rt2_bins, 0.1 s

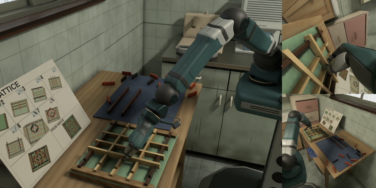R 394 648 50, 46 8 -88, -7 100 5, 0, tips 15 37 124, 16 55 125, 6 41 63. Base. Camera 24 1308 662, 39 -80 -45, -90 -45 1

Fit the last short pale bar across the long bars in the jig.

0 128 128 128 128 127 128 255 128 128 128 128 128 128 128 128 128 128 128 128
